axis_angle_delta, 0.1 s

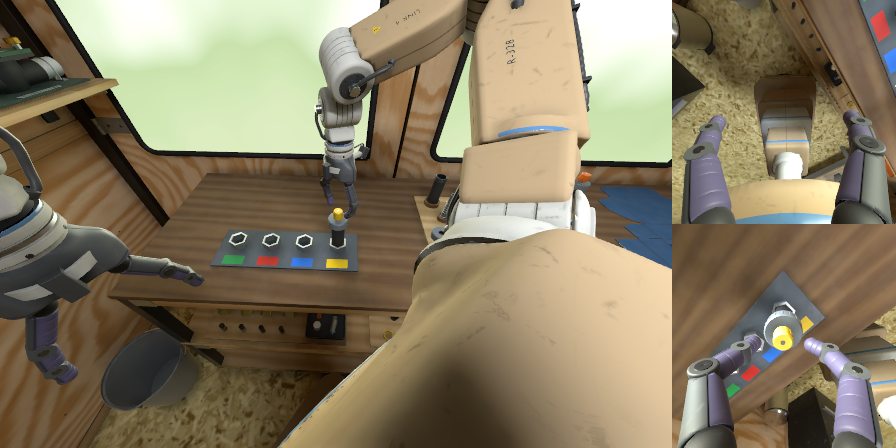R 336 -410 169, -1 0 -100, -98 22 1, 47, tips 0 -33 146, 0 31 147. L 347 -2 253, 0 0 -100, 0 -100 0, 126, tips 0 75 146, 0 -74 147. Base. Head -52 45. Camera 78 -67 541, 43 -56 -71, -79 -62 0

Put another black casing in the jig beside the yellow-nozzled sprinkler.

right position: -1.6 -2.5 2.5; rotation: -0.71 0.27 0.65 2.3; gripper: 5.6; thumb: 0.0 -0.3 0.0; index: 0.0 0.6 0.0
left position: 0.0 0.0 0.0; rotation: -0.77 -0.62 0.16 0.1
base: 0.0 0.0 0.0
